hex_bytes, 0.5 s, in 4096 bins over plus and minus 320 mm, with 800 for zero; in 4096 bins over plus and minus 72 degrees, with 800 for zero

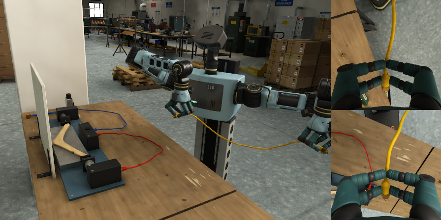R 77 426 1092, -1 100 0, 77 1 -64, 0, tips 19 -6 108, 19 8 108, -19 12 108, -19 -13 108. L 538 424 815, 0 100 0, 96 0 28, 0, tips 19 6 107, 19 -7 107, -19 -12 107, -19 12 107. Base. Camera 1466, 1 34 94, 100 -4 0

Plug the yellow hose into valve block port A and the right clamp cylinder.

800800800800800800FEA8008008008008008008008008008008008008028047FF800800800FFF800800800800800800800800800800800800800800800
